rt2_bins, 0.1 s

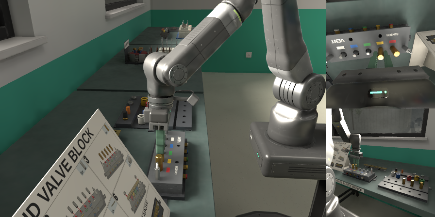R 487 227 906, 0 10 -100, 1 99 10, 17. Base. Camera 413 902 1316, 9 -91 -40, -100 -9 -1

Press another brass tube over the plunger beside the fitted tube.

0 128 128 127 124 129 128 254 128 128 128
